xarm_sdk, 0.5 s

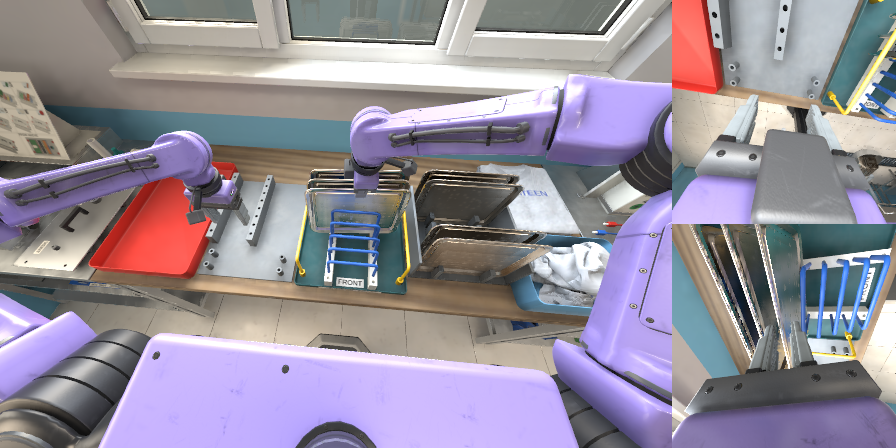R 512 -24 1083, 27 2 -96, -96 -8 -27, 21. L 419 310 1040, 0 -1 -100, -1 -100 1, 70. Base. Head 5 58. Camera 119 7 1530, 53 5 -85, 9 -100 0
right.set_servo_cartesian([511.8, -23.5, 1083.5, -164.4, 0.1, -85.4])
right.set_gripper_position(193)
left.set_servo_cartesian([419.4, 310.3, 1039.7, 179.7, 0.1, -0.3])
left.set_gripper_position(634)
base.move(0.0, 0.0, 0.0)
head.move(5.0, 58.0)

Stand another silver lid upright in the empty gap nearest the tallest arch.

right.set_servo_cartesian([481.9, -138.0, 1107.1, -163.7, 0.2, -86.5])
left.set_servo_cartesian([419.1, 309.7, 1040.0, 179.7, 0.1, -0.3])
